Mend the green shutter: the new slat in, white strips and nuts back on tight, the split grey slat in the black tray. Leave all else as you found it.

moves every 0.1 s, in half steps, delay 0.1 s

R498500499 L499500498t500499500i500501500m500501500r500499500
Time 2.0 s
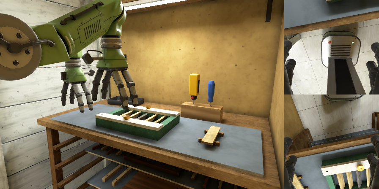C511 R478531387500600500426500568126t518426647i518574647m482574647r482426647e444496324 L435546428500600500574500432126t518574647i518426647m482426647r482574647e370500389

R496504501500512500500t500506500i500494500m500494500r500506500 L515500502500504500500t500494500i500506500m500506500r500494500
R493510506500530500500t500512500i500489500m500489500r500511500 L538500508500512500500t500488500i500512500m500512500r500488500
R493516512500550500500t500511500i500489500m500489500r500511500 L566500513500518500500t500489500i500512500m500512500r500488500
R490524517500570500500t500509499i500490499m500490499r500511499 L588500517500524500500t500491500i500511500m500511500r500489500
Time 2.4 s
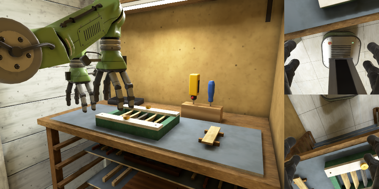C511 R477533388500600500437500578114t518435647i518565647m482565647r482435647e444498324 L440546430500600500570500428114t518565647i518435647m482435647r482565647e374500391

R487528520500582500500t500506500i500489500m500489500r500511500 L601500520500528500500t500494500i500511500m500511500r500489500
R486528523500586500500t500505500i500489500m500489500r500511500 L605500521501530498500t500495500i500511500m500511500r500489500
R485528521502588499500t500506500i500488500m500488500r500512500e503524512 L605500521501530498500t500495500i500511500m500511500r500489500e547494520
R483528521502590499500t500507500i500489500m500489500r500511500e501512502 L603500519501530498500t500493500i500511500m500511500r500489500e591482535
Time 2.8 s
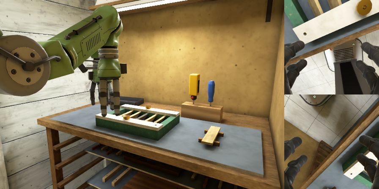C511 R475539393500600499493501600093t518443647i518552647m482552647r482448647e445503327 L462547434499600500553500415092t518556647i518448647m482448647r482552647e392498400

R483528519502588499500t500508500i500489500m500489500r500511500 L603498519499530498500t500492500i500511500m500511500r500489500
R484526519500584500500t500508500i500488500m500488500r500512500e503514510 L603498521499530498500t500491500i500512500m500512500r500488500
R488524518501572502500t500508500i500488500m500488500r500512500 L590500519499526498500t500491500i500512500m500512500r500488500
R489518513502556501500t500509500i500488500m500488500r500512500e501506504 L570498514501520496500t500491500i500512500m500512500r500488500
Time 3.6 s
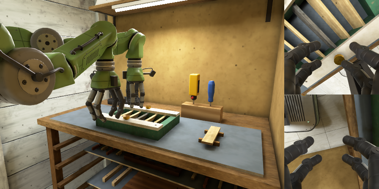C511 R471547398500600500570500572043t518465647i518525647m482525647r482476647e445507329 L492547440499600500527500404043t518535647i518476647m482476647r482524647e421488410

Rt500512500i500495500m500495500r500505500 Lt500487500i500504500m500504500r500496500
Rt500503499i500497499m500497499r500503499 Lt500494498i500509497m500509497r500491497
Rt500511496i500480493m500480493r500520493 L500500500t500482493i500528487m500528487r500472487
Rt500504500i500499500m500499500r500501500 Lt500496500i500499500m500499500r500501500 B501500500
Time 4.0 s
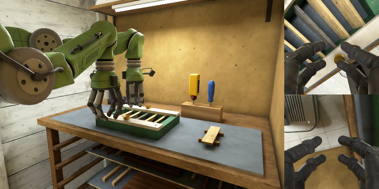C511 R471547399500600500570500572025t518476646i518518646m482518646r482482646e445507329 L492547440500600500527500404020t518522646i518485646m482485646r482515646e421489410

L498498499t500490497i500510496m500510496r500490496 B508500502
Ri500507502m500507502r500493502 Lt500505503i500485506m500488504r500512504 B519500505
Rt500501501i500504501m500504501r500495501 Lm500491503r500509503 B531501509
Rt500501500 B541501511
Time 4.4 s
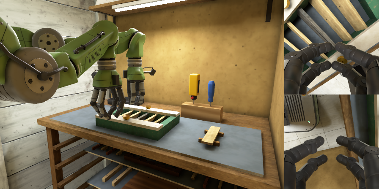C511 R473547402500600501569499572019t518481647i518516646m482516646r482484646e448507333 L493546444500600501528500404008t518515645i518490644m482490644r482510644e423489413

Lt500502501 B546501512
B547501512
Ri500501500m500501500 B543501512
B536501510
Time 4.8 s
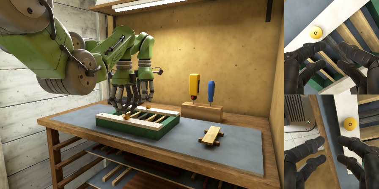C511 R485548422499600500566501575019t518482647i518517646m482517646r482482646e460507349 L504548464500600500531500405020t518518646i518482646m482482646r482518646e432489428

B524501507
B512500503
hold
hold
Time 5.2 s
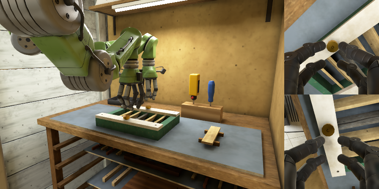C511 R489547430500600500565500576020t518482646i518518646m482518646r482482646e468507358 L507547472500600500533500406020t518518646i518482646m482482647r482518647e437489437

hold
hold
hold
hold
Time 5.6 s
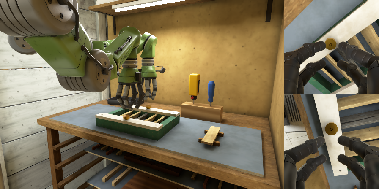C511 R489547428500600500565500576020t518482646i518518646m482518646r482482646e468507358 L507547471500600500533500405020t518518646i518482646m482482647r482518647e438489437

hold
hold
hold
R488506503500512500500 L497504497500518500500
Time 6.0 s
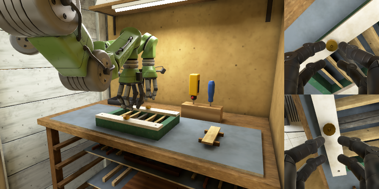C511 R489547429500600500565500576020t518482646i518518646m482518646r482482646e468507358 L507547472500600500533500406020t518518646i518482646m482482647r482518647e438489438

R478516510500524500500 L498512499500540500500
R473526516500530500500 L498520501500556500500
R475530515500530500500 L498526501500564500500
R483530507500518500500 L498530499500550500500
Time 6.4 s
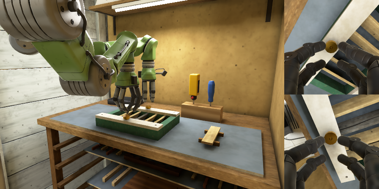C511 R485551431500600500577500563020t518482646i518518646m482518646r482482646e468510360 L507550472500600500502500400020t518518646i518482646m482482647r482518647e438489437

R492528500 L497532497500528500500
R497524497502502499500 L497530497500512500500
R498518499t500503500i500498500m500498500r500503500 L498524499t500498500i500503500m500503500r500497500
R498512499t500505500i500495500m500495500r500505500 L500512500t500496500i500505500m500505500r500495500
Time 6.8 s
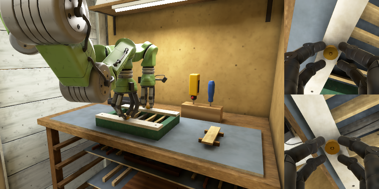C511 R483557432500600500581500559020t518482646i518518646m482518646r482482646e467515359 L507557471499600500482500402020t518518646i518482647m482482647r482518647e438490437

Lt500496500
Rt500505500i500495500m500495500r500505500 L498498499t500496500i500505500m500505500r500495500
Rt500505500i500495500m500495500r500505500 Lt500496500i500505500m500505500r500495500
Rt500505500i500495500m500495500r500505500 Lt500496500i500505500m500505500r500495500
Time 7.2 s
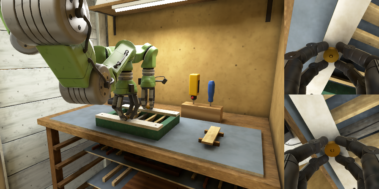C511 R483558432500600500581500559009t518488647i518513647m482513647r482487647e467515359 L507558472500600500482500402009t518513646i518488647m482488647r482512647e438491437

Rt500505500i500499500m500495500r500505500 Lt500496500i500500499m500505500r500495500
Rt500500499m500495500r500505500 Lt500496500i500500499m500505500r500495500
Rt500499500m500494500r500505500 Lt500496501m500500499r500498500
Rt500504499i500493498m500495498r500504498 Lt500499499i500505499m500504498r500497498
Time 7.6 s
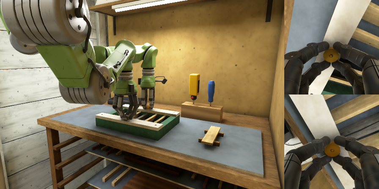C511 R483558432500600500581500559006t518491647i518512647m482509647r482493647e467515359 L507558472500600500482500402005t518509647i518488647m482491647r482508647e438491437

Rt500508497i500488495m500492495r500508495 Lt500496497i500510496m500509495r500493496
Rt500508497m500492495 Lt500494496i500514495m500514494r500489495
Rt500507497i500489496m500491496r500508496 Lt500495498i500510496m500510496r500493497
Lr500493497
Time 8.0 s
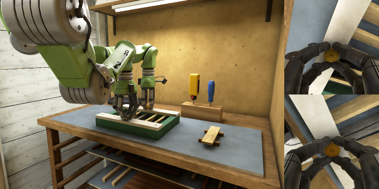C511 R483559432500600500581500559001t519493646i518510646m482507646r482494645e467515359 L507558472500600500482500402001t519508646i518491646m482493646r482505646e438491437

Ri500489496
Rt499506497
Lt500494497i500510496m500510496r500491496
R498498499500490500500t499507497i500488495m500490495r500510496 L497498497500492500500t500493497i500512495m500512495r500489495
R498498499500450500500t499507497i500487495m500489495r500511495 L497498497500450500500t500496498i500508497m500509497r500493497
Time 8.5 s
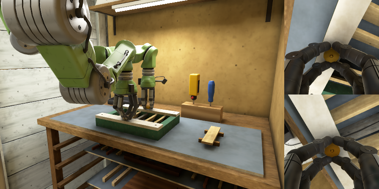C511 R483558432500600500581500559000t519494646i518509646m482506646r482494646e467515359 L507558472500600500483500401000t519507646i518491646m482493646r482505646e438491437

R497498497500406500500t499507497i500487494m500488494r500512495 L498498499502404499500t499495498i500509496m500510496r500491496
R498498499500382500500t500506497i500489495m500490495r500510495 L499496498501382498500t499495498i500510496m500511495r500490496
R499498498500378500500t500507497i500487494m500488494r500512494 L499496498499378498500t499494497i500510495m500513494r500488495
R498498499500378500500 L498498499500378500500
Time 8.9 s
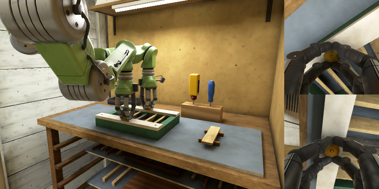C511 R483558432500600500524500597000t519496645i518508646m482506646r482494646e467513359 L507558472500600500550500413000t519506645i518494645m482493646r482505646e437494437

R498498499500380500500 L498498499500380500500
R497498497500380500500 L498496499502380499500
R497498497500378500500t499506497 L498496499502378499500
R498498499500378500500r500512495 L498496499500378500500i500508496
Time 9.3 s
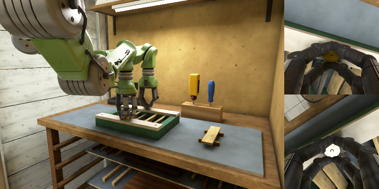C511 R484558432500600500439500579000t519496645i518508646m482506646r482494646e467510358 L507558472500600500599500485000t519505645i518496644m482496645r482502645e437497437

R497498497502380499500 L498496499500380500500
R497498497502378499500 L498496499500378500500
R497498497499378498500 L498496499500378500500
R498498499499380498500 L498496499500380500500
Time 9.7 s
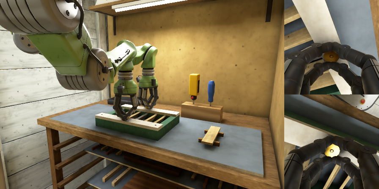C511 R483558432500600500400500502000t519496645i518508646m482506646r482494646e467507357 L507558472500600500573500568000t519505645i518496644m482496645r482502645e438500437

R499498498500380500500 L498496499502380499500
R499496498500380500500e500472500 L498496499502378499500
R499498498500378500500 L498496499500378500500
R499498498500378500500e500488500 L499496498500380500500
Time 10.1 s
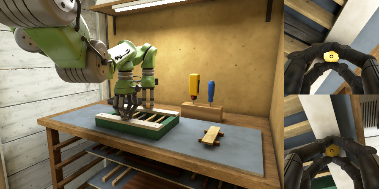C511 R483558432500600500436500423000t519496645i518508646m482506646r482494646e467502357 L507558472500600500492500600000t519505645i518496644m482496645r482502645e437502437

R499498498502378499500 L499496498500378500500
R499496498502380499500e500506500 L499496498500378500500e505504503
R499498498500380500500 L499496498500380500500
R499498498499378498500e501502504 L499496498500378500500e502498501
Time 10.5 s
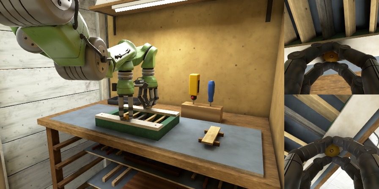C511 R483558432500600500520500402000t519496645i518508646m482506646r482494646e467501357 L507558472500600500417500556000t519505645i518496644m482496645r482502645e438504437

R499498498502378499500 L499496498499378498500
R500498500500378500500e501502502 L498496499499380498500e501500502
R500496500500378500500 L499496498500380500500
R498496501500380500500t499501498i500493496m500494496r500506496e501500502 L499494498500378500500t500499499i500503498m500505497r500497497e505496503
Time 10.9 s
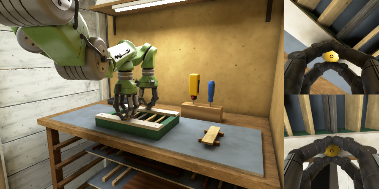C511 R483558432500600500590500456000t519496645i518508646m482506646r482494646e467501357 L507558472500600500404500471000t519505645i518496644m482496645r482502645e438504437

R498496501500388500500t499493500i500502499m500504499r500496499 L499494498500386500500t500507501i500493501m500494500r500507500
R498496499502428499500t500487502i500509501m500511501r500489501 L498494499499428498500t500512501i500487502m500487501r500515501
R498494499502472499500t500487502i500511501m500512501r500488501 Lt500512502i500486502m500486501r500515502
Rt500489502m500512502r500490501 L497498497500496500500i500488502m500489501r500514502
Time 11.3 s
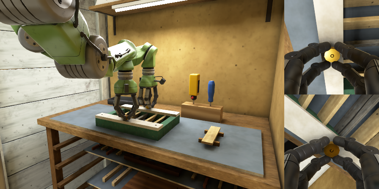C511 R484558432500600500598500519009t519487646i518512646m482512646r482488646e467500357 L507558472500600500442500418010t519514646i518488645m482489646r482511645e438504438

R498500499t500497500i500504500m500505501r500496500 Lt500502501i500495501m500495501r500507501
Rm500501500e502508506 Li500499500m500499500r500501500e502510501
Rm500499500 L498500501i500501500
Lm500501500r500498500
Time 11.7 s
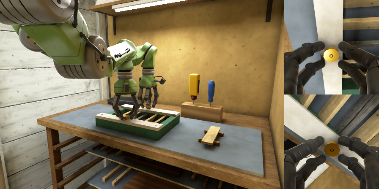C511 R483558432500600500598500520021t519481647i518518647m482519647r482482646e467500357 L507558471500600500443500418021t519518647i518481647m482481646r482520647e438505438

hold
hold
hold
R498498499 L498498499
R498498499 L496498499
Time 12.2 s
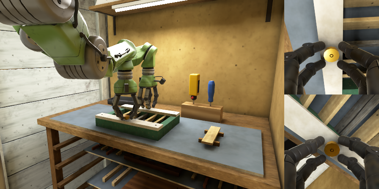C511 R483558432500600500598500520021t519481647i518518646m482518647r482482646e467500357 L507558471500600500442500418020t519518647i518482647m482482646r482518647e438506438

hold
hold
hold
R498496499500550500500 L498496499500548500500
R498496499500598500500 L499494498500598500500
